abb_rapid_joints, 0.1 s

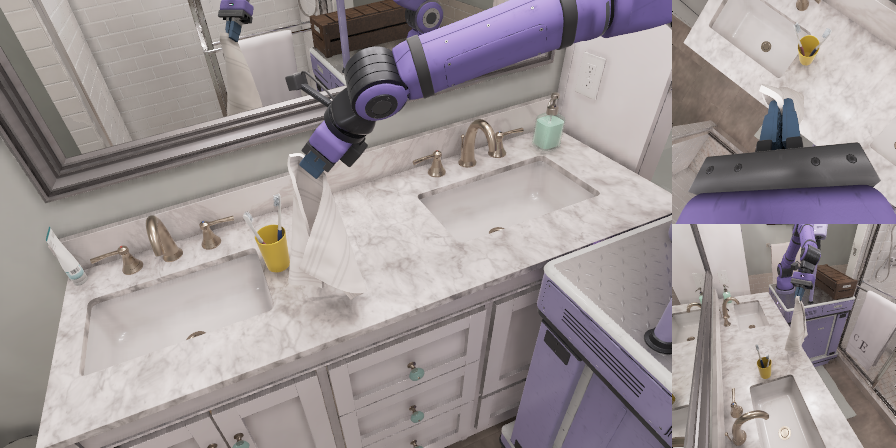R joints -93 37 -23 70 -10 41 39, 444 720 1286, 45 45 -77, 71 -70 0, 3. Camera -181 852 1669, 76 -19 -63, -33 -94 -12
MoveAbsJ [-93.1,37.2,-23.5,70.4,-10.1,40.7,38.6], vmax, fine, tool0;
g_MoveTo 2.9;

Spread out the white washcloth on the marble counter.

MoveAbsJ [-93.4,36.2,-25.1,75.0,-8.8,36.9,37.2], vmax, fine, tool0;
g_MoveTo 0.5;
